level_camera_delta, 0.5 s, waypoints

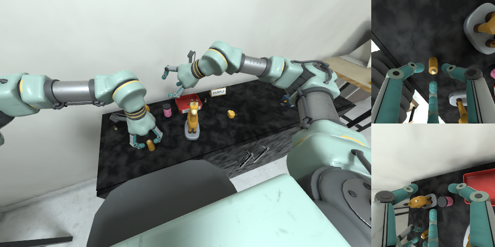R -62 325 482, -67 64 38, 61 76 -21, 71, tips 0 -44 147, 38 22 146, -38 22 147. L -149 431 268, 0 100 0, -38 0 93, 42, tips 0 29 146, 25 -15 147, -25 -15 147. Base. Camera 506, 0 78 63, 100 0 0

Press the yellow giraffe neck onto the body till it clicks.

R500500500t500500500i500501500m500500500 L500527500500500500471t500486496i482511493m518510493 B500500500
